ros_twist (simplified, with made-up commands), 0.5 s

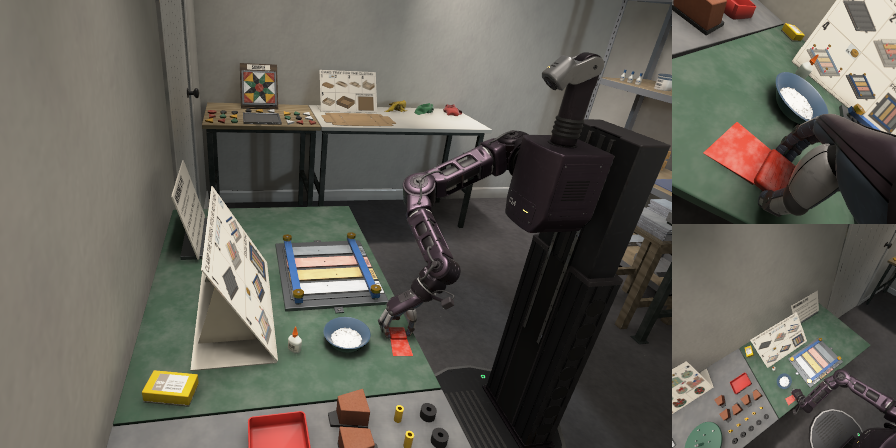R 470 134 13, 0 7 -100, 99 -11 0, 40, tips 13 12 105, 20 65 106, 5 64 105, -9 34 55, -18 33 50. Base. Camera 848 950 765, -21 -86 -46, -98 20 7

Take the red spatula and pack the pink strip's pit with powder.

twist: {linear: {x: 0.000, y: 0.000, z: 0.000}, angular: {x: 0.00, y: 0.00, z: 0.00}}
gripper: {position: 0.021}
thumb: {thumb_x: 0.006, thumb_y: 0.065, thumb_z: -0.024}
index: {index_x: -0.003, index_y: -0.032, index_z: -0.010}
middle: {middle_x: 0.000, middle_y: -0.029, middle_z: -0.012}
ring: {ring_x: 0.001, ring_y: 0.000, ring_z: -0.004}
little: {little_x: 0.001, little_y: 0.000, little_z: -0.005}
cmd_vel: {linear: {x: 0.000, y: 0.000}, angular: {z: 0.000}}
